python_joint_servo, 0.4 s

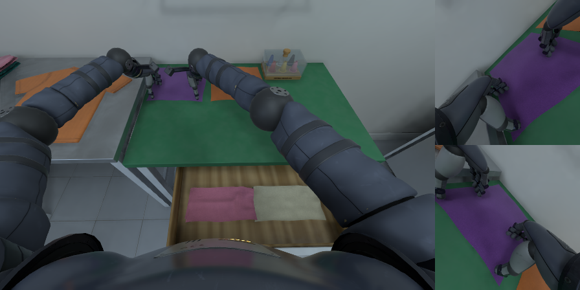R joints 78 -15 -81 23 58 -49 27, 729 105 775, 2 0 -100, 95 31 2, 75, tips 15 2 125, 21 92 125, 4 92 125, -13 92 121, -28 93 108. L joints 73 37 -75 59 66 -50 16, 737 282 776, 2 -1 -100, -99 15 -2, 75, tips 15 -2 125, 21 -92 126, 4 -92 126, -13 -92 122, -28 -93 107. Torso joints 566. Base. Head 0 57. Camera 120 0 1263, 54 0 -84, 0 -100 0
right.servo_j([1.363, -0.268, -1.410, 0.405, 1.004, -0.861, 0.476])
right.gripper.move(0.075)
right.move_thumb(0.015, 0.002, 0.125)
right.move_index(0.021, 0.092, 0.125)
right.move_middle(0.004, 0.092, 0.125)
right.move_ring(-0.013, 0.092, 0.121)
right.move_little(-0.028, 0.093, 0.108)
left.servo_j([1.274, 0.638, -1.308, 1.027, 1.158, -0.867, 0.278])
left.gripper.move(0.075)
left.move_thumb(0.015, -0.002, 0.125)
left.move_index(0.021, -0.092, 0.126)
left.move_middle(0.004, -0.092, 0.126)
left.move_ring(-0.013, -0.092, 0.122)
left.move_little(-0.028, -0.093, 0.107)
torso.move(0.566)
base.move(0.000, 0.000, 0.000)
head.move(-0.002, 1.002)

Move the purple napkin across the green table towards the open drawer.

right.servo_j([1.359, -0.286, -1.404, 0.365, 1.010, -0.846, 0.453])
right.gripper.move(0.074)
right.move_little(-0.028, 0.094, 0.107)
left.servo_j([1.266, 0.631, -1.307, 1.010, 1.159, -0.857, 0.269])
left.move_ring(-0.013, -0.093, 0.122)
